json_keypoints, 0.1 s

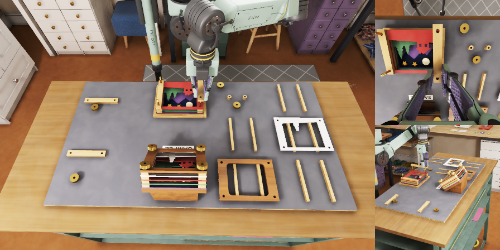R 558 -30 970, 0 0 -100, 24 97 0, 18. Base. Camera 997 -160 1508, -52 10 -85, 22 98 -2
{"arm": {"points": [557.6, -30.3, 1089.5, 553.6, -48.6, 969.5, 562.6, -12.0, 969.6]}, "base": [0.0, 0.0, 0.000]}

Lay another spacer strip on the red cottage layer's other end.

{"arm": {"points": [557.6, -30.3, 1084.5, 554.3, -45.6, 964.5, 561.9, -15.0, 964.6]}, "base": [-0.1, 0.0, 0.000]}
